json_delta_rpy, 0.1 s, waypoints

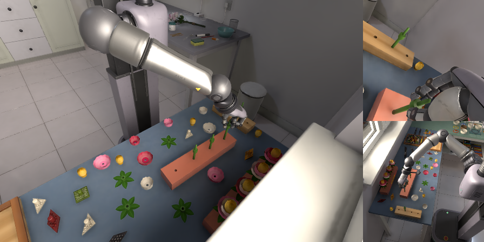R 526 9 115, -5 0 -100, 44 90 -2, 9, tips 12 24 105, 21 45 106, 5 48 105, -8 35 53. Base. Camera 723 -423 549, -51 50 -70, 66 75 6

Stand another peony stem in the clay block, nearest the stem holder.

{"arm": {"position": {"x": 1.5, "y": 0.5, "z": -20.8}, "rotation": {"roll": -0.1, "pitch": 0.8, "yaw": 0.0}, "grip": 0.00, "thumb": {"thumb_x": 1.5, "thumb_y": 4.9, "thumb_z": -0.9}, "index": {"index_x": -1.2, "index_y": -3.6, "index_z": -1.5}, "middle": {"middle_x": -0.1, "middle_y": -1.7, "middle_z": -1.1}, "ring": {"ring_x": 0.0, "ring_y": 0.1, "ring_z": 0.0}}, "base": {"forward": 0.2, "left": 0.6, "turn_left": 0.0}}
